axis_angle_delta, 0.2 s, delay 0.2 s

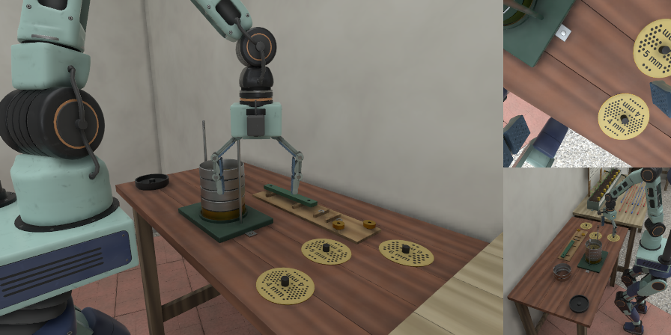R 356 -86 146, 1 1 -100, 76 -65 0, 138. Base. Camera -24 -561 373, 59 76 -27, 79 -62 -2

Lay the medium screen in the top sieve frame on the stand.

position: -2.1 -9.3 -2.0; rotation: -0.97 0.09 -0.23 0.6
base: 0.0 0.0 0.0
